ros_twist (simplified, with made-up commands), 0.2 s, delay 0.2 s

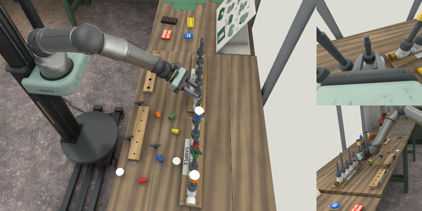R 725 -46 91, 87 -27 -42, -30 -95 0, 33. Camera 700 -746 959, -13 57 -81, 99 15 -5

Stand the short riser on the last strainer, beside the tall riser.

twist: {linear: {x: 0.000, y: 0.000, z: 0.000}, angular: {x: 0.00, y: 0.00, z: 0.00}}
gripper: {position: 0.048}
